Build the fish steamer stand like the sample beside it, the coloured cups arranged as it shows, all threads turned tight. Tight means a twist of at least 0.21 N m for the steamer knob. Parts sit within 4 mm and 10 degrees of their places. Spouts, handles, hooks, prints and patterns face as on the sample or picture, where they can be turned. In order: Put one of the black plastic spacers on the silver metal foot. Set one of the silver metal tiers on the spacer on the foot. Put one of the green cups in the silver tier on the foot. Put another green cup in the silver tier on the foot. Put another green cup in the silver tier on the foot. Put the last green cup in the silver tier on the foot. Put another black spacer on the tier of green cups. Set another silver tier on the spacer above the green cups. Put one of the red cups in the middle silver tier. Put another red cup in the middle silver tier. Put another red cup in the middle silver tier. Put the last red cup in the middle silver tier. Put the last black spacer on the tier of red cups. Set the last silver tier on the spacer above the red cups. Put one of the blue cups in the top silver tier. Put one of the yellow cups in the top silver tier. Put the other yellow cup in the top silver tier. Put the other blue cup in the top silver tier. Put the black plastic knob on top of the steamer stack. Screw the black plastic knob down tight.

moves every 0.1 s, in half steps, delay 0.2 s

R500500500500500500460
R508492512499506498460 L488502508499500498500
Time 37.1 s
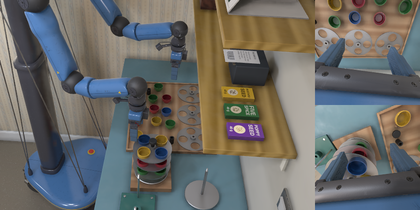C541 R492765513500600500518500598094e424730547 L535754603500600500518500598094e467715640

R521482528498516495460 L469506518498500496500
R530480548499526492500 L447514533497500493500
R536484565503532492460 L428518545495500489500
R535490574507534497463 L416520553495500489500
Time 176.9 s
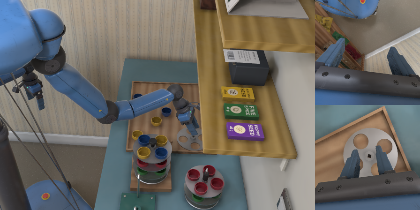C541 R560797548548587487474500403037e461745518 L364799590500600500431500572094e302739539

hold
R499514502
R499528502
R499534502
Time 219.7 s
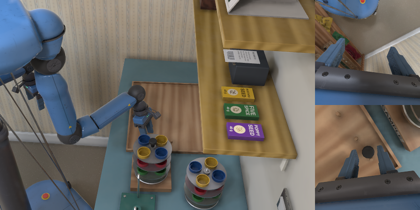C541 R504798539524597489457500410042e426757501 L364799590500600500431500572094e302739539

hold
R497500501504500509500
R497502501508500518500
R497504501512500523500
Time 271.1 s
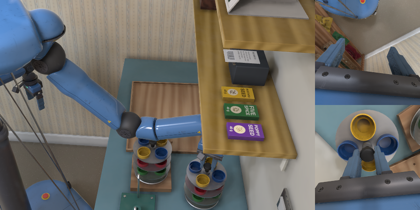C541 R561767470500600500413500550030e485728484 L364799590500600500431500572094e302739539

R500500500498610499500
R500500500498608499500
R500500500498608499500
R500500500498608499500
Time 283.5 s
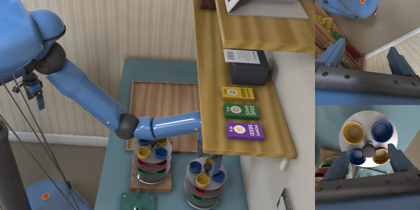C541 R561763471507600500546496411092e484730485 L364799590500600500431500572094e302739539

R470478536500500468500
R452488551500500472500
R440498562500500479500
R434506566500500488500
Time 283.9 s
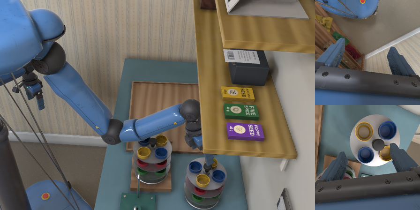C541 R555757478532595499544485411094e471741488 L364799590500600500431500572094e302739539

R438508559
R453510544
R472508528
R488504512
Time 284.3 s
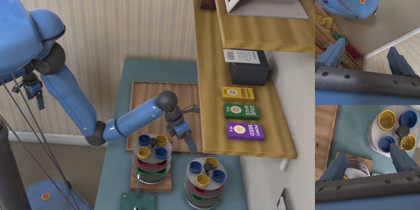C541 R541758491540592499542481411094e455751494 L364799590500600500431500572094e302739539

hold
hold
hold
hold
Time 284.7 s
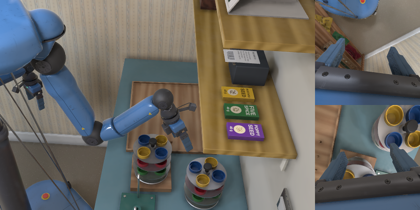C541 R538759494539592499542481411094e451752496 L364799590500600500431500572094e302739539

hold
R500500500
hold
hold
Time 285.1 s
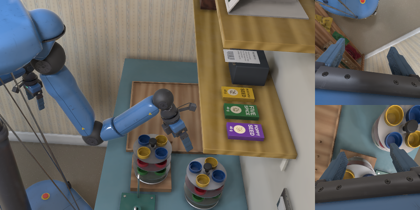C541 R538759494539592499542481411094e451752496 L364799590500600500431500572094e302739539

hold
hold
hold
hold
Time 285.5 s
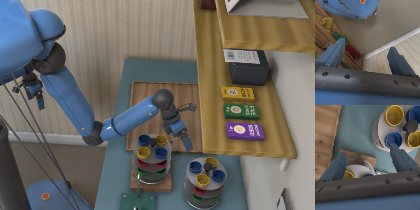C541 R539759494539592499542481411094e451752496 L364799590500600500431500572094e302739539

done
